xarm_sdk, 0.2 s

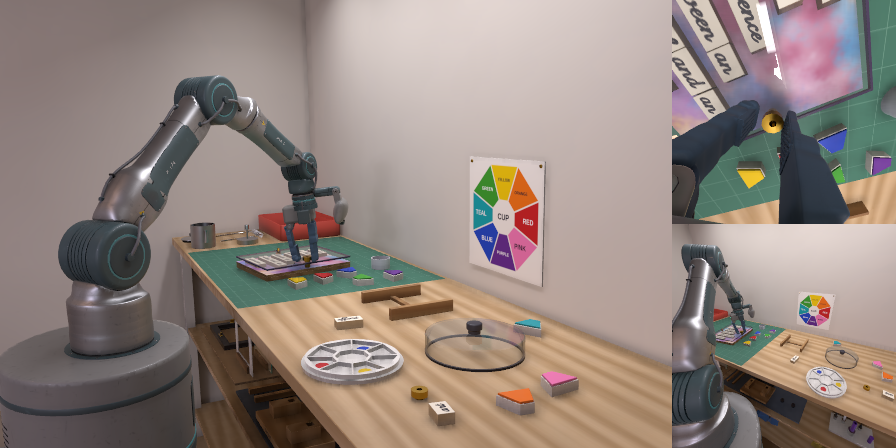R 599 302 49, 9 -6 -99, 82 -56 10, 32. Base. Camera -107 -1209 414, 45 88 -16, 89 -46 -3
arm.set_servo_cartesian([599.1, 302.2, 48.7, 174.0, -0.1, 55.9])
arm.set_gripper_position(303)
base.move(0.0, 0.0, 0.0)

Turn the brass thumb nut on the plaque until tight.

arm.set_servo_cartesian([604.4, 307.9, 49.1, 173.6, 0.1, 83.4])
base.move(0.1, -0.1, 0.0)
